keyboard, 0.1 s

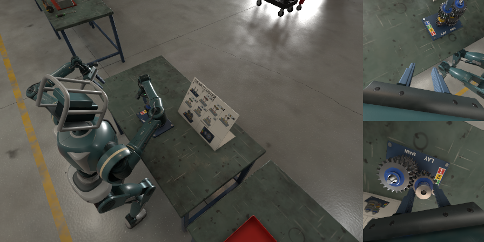R -228 1057 951, 1 100 0, -92 0 39, 47. L -551 974 1047, 49 87 -5, -8 -1 -100, 43. Base. Camera 1213, -1 80 60, 100 1 0

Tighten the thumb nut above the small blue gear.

R> x40
